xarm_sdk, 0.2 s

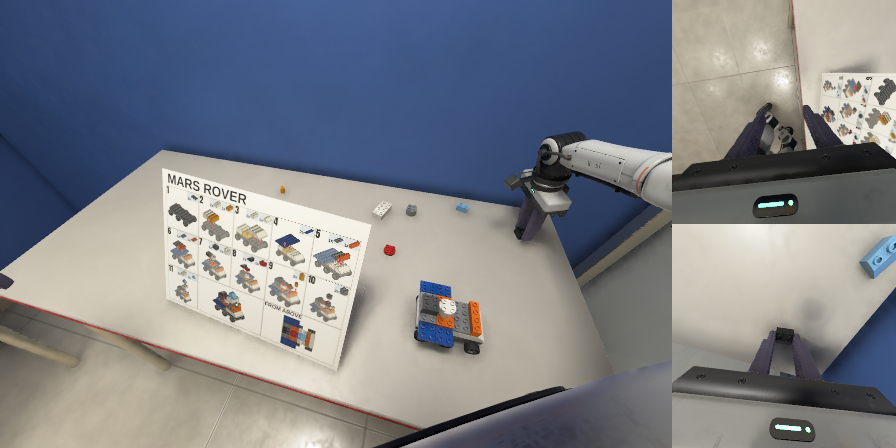R 475 -648 21, -6 -20 -98, 95 -30 0, 31. L 360 329 308, 0 0 -100, 87 -50 0, 70. Base. Head -15 47. Camera 147 -21 564, 66 -18 -73, -26 -97 0
right.set_servo_cartesian([475.2, -648.3, 21.0, 179.9, 11.9, 72.2])
right.set_gripper_position(203)
left.set_servo_cartesian([360.2, 329.5, 308.1, 180.0, 0.1, 60.1])
left.set_gripper_position(464)
base.move(0.0, 0.0, 0.0)
head.move(-15.0, 47.0)

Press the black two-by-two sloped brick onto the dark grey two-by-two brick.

right.set_servo_cartesian([475.2, -648.3, 28.0, 179.9, 12.0, 72.3])
right.set_gripper_position(139)
left.set_servo_cartesian([360.2, 329.5, 308.0, 180.0, 0.1, 60.1])
head.move(-14.9, 47.0)
